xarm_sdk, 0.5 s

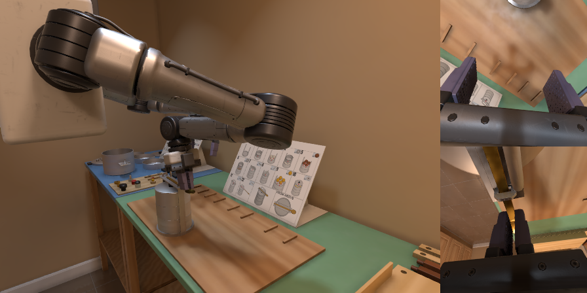R 302 -74 1055, 0 -25 -97, 100 -1 0, 8. L 470 116 1095, -28 -15 -95, -49 87 0, 93. Base. Camera -31 -741 1331, 55 81 -21, 82 -57 -3
right.set_servo_cartesian([302.4, -73.9, 1055.2, 179.9, 14.5, 89.4])
right.set_gripper_position(71)
left.set_servo_cartesian([470.4, 116.0, 1095.3, 179.7, -18.8, -150.4])
left.set_gripper_position(836)
base.move(0.0, 0.0, 0.0)

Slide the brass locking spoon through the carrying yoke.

right.set_servo_cartesian([302.3, -59.8, 1055.0, 179.8, 14.4, 89.4])
right.set_gripper_position(0)
left.set_servo_cartesian([470.5, 116.0, 1095.1, 179.8, -18.7, -150.4])
left.set_gripper_position(834)
base.move(0.0, -0.1, 0.0)
